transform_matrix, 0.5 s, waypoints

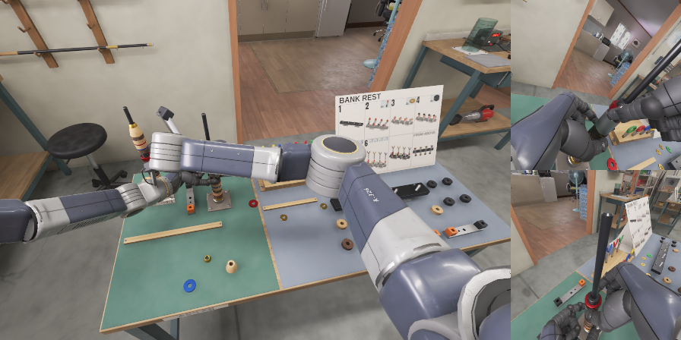R 615 4 192, 48 17 -86, 34 -94 0, 16, tips 12 26 124, 14 69 126, 7 45 63, -10 42 56, -22 42 51. L 618 10 127, -5 -93 -37, -100 6 -1, 14, tips 16 -26 124, 16 -65 126, 6 -45 63, -10 -42 56, -22 -42 51. Base. Head -12 45. Camera 113 -16 646, 69 -15 -71, -21 -98 0
right matrix: 0.809 0.344 0.477 0.615 0.298 -0.939 0.171 0.004 0.507 0.004 -0.862 0.192; gripper: 0.016; thumb: 0.012 0.026 0.124; index: 0.014 0.069 0.126; middle: 0.007 0.045 0.063; ring: -0.010 0.042 0.056; little: -0.022 0.042 0.051
left matrix: -0.028 -0.998 -0.053 0.618 -0.372 0.060 -0.926 0.010 0.928 -0.006 -0.373 0.127; gripper: 0.014; thumb: 0.016 -0.026 0.124; index: 0.016 -0.065 0.126; middle: 0.006 -0.045 0.063; ring: -0.010 -0.042 0.056; little: -0.022 -0.042 0.051
base: 0.000 0.000 0.000
head: -0.208 0.787

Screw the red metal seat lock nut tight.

right matrix: 0.390 0.892 0.227 0.617 0.771 -0.452 0.448 0.002 0.502 0.000 -0.865 0.190; gripper: 0.021; thumb: 0.012 0.023 0.124; index: 0.014 0.072 0.126; middle: 0.007 0.044 0.064; ring: -0.010 0.041 0.057; little: -0.021 0.041 0.052
left matrix: -0.057 -0.986 -0.154 0.619 -0.368 0.164 -0.915 0.011 0.928 0.005 -0.372 0.127; gripper: 0.000; thumb: 0.016 -0.041 0.120; index: 0.018 -0.049 0.121; ring: -0.011 -0.042 0.056; little: -0.022 -0.042 0.050
base: 0.000 0.001 0.000
